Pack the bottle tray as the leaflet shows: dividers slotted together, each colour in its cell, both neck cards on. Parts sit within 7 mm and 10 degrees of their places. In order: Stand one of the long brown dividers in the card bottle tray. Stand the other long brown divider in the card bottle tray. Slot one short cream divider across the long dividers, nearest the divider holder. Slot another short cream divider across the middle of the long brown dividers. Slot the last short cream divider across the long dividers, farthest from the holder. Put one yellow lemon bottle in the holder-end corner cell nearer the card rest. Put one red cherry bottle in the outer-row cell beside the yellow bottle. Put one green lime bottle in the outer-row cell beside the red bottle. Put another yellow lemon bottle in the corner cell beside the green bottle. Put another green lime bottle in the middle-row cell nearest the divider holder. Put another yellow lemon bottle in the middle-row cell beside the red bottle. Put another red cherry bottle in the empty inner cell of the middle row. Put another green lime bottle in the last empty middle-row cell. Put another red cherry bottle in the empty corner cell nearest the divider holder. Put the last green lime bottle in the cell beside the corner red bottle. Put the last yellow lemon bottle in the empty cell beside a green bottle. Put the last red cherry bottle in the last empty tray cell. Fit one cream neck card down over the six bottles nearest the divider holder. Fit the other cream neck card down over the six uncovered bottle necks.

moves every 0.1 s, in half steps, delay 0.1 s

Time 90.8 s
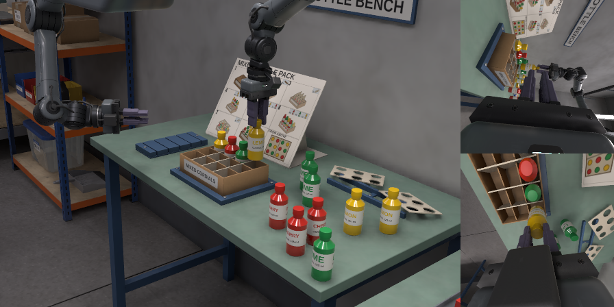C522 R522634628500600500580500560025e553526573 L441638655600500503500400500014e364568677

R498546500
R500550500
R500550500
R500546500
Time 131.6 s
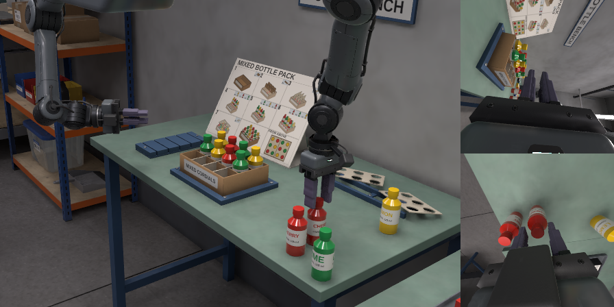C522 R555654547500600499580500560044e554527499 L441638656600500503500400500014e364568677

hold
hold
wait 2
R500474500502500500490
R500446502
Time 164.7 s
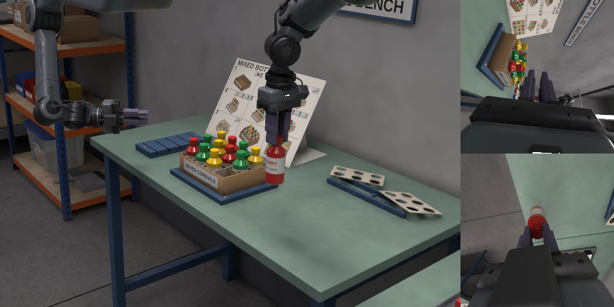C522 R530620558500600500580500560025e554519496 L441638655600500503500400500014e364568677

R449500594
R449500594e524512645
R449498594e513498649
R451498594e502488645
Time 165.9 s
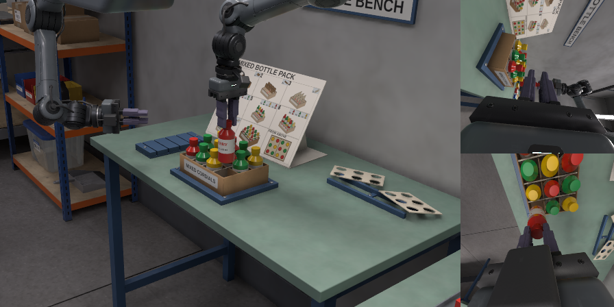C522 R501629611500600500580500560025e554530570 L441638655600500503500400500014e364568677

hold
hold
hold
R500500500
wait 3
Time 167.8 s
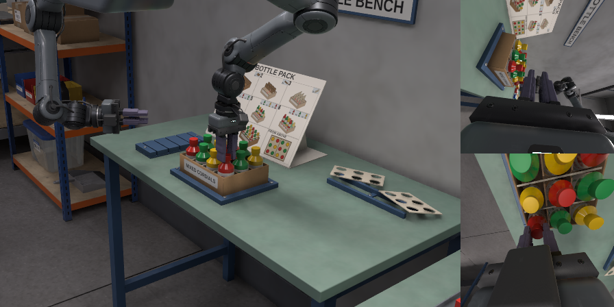C522 R501654611500600500580500560025e548544570 L441638655600500503500400500014e364568677

hold
hold
hold
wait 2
R500480500
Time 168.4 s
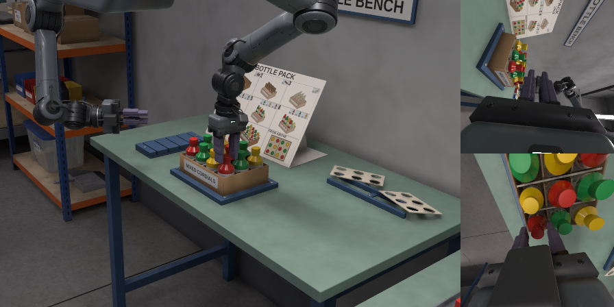C522 R501654611500600500580500560040e548544570 L441638656600500503500400500014e364568677

R500456500
R502438500
R502432498e516460503
R500444500e513462507
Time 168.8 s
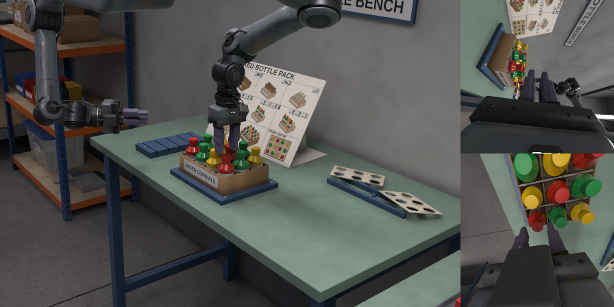C522 R501645611500600500580500560040e550540569 L441638656600500503500400500014e364568677

R500460500e507474505
R498478500e504490501
R500492500
hold
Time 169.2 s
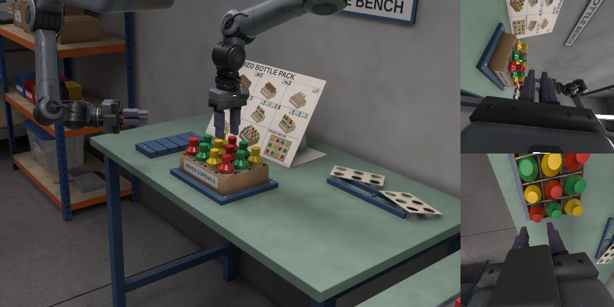C522 R501635611500600500580500560040e553534570 L441638656600500503500400500014e364568677

hold
R500500500
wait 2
B500500501
B501499508
B504496522
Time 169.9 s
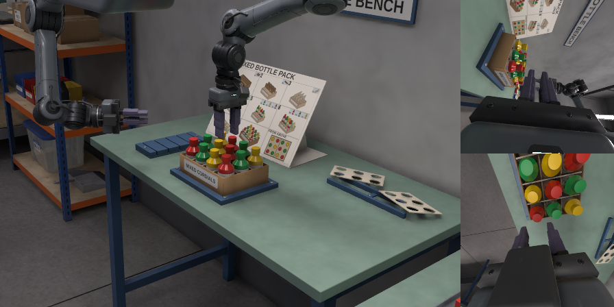C522 R501635611500600500580500560040e553534570 L441638656600500504500400500014e364568677

B506493538
B508491552
B510490561
B511489566
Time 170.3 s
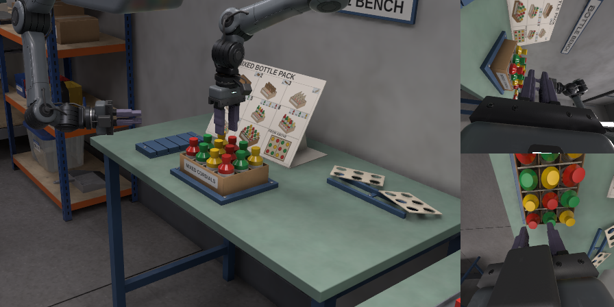C522 R500635619500600500571500570040e556534582 L435638655599500517500400500014e357568668

B511489568
B510489566
B509490559
B508492549
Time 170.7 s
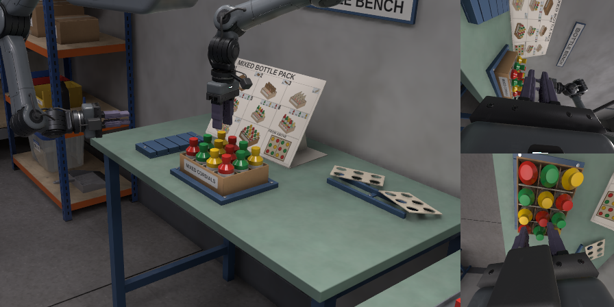C522 R497635631500600500555500583040e560534607 L426638653593500537500400500014e347568649

B506494536
B503496521
hold
hold
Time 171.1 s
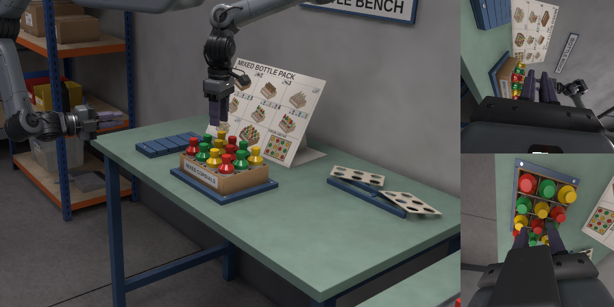C522 R495635636500600500547500588040e560534621 L423638651589500545500400500014e343568638

hold
hold
hold
R524506501500498500482 L525504489500508500500e500502498
R553512500500498502500 L549508477500516500500e501504494
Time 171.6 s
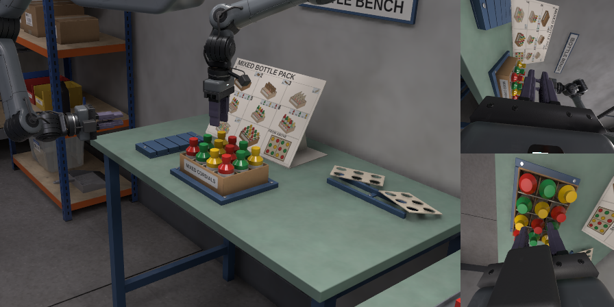C522 R495635636500600500547500588040e560534620 L423638651589500545500400500014e343568638

R580518499497498504500 L574512466500522500500e512508502
R591522502497496504500 L587514460500526500500
R598526501499494504500 L592514459500528500500
R600526501499494504500 L592516457500530500500
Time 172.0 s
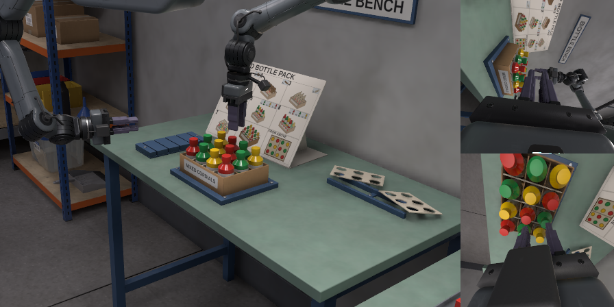C522 R508638636498600499545502589035e570532611 L435640646594500533500400500014e346570639

R598526501497496504500 L590516457500528500500
R598526501498496502500e531486459 L583518461500524500500
R598526501500494502500e525486464 L562520474500520502500
R598524501499494504500e521492465 L539520487500514502500
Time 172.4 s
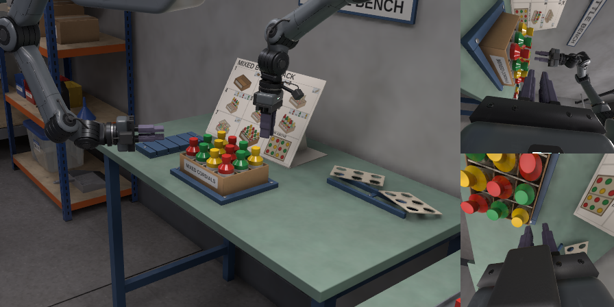C522 R530644637496600497542505591022e579529599 L455643636599499513499400500014e356576644

R598526501499496504500e516496471 L519514496
R598526501497496504500 L507506497500504500500
R598526501497496504500e506510479 L500502500
R597526503500496502500e504518478
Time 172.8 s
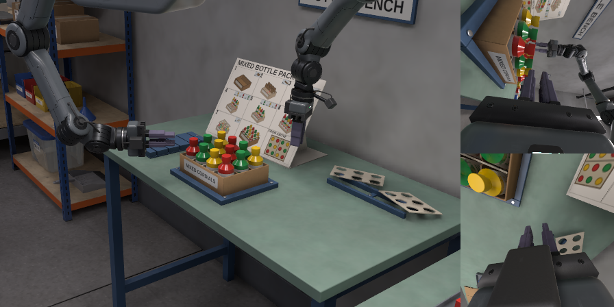C522 R555651636493600495537507592022e582528593 L463647633600500504500400500014e361578645

R598526499498496502500 L500500500
R594528500497496504500
R584544500499496504500
R566558497500496502500
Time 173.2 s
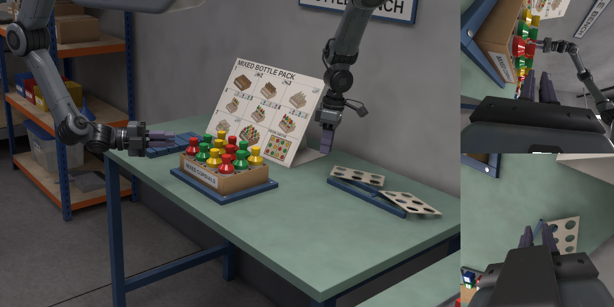C522 R577657637490599493534510593022e582532592 L463647633600500503500400500014e361578645

R535558497
R511548498
R500530498
hold
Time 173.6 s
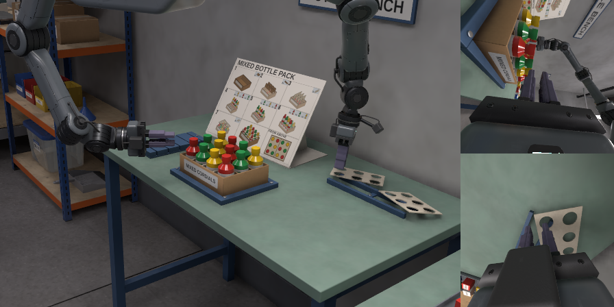C522 R586669636489599493532511594022e575542596 L463647633600500503500400500014e361578645

R500502500
hold
hold
hold
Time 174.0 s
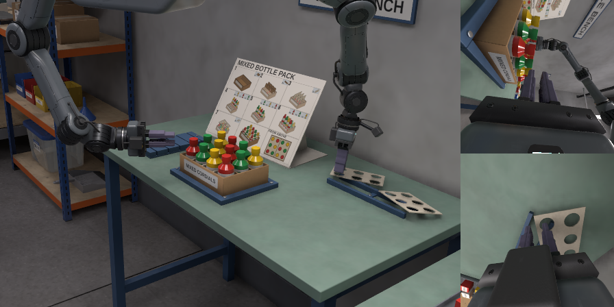C522 R586670636490599493532510594022e575543596 L463647633600500503500400500014e361578645

hold
R500502500
R500508500
R500510500
R500510500
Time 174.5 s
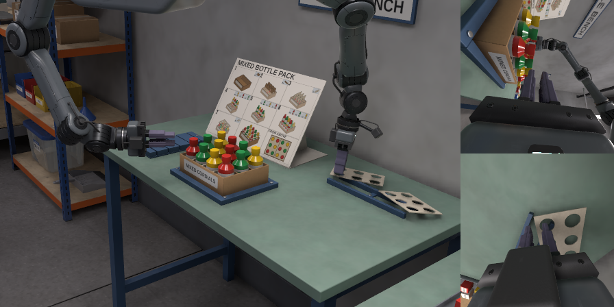C522 R586671636490599493532510594022e574544597 L463647633600500503500400500014e361578645

R500510500
R498512500
R498512500
R498510500
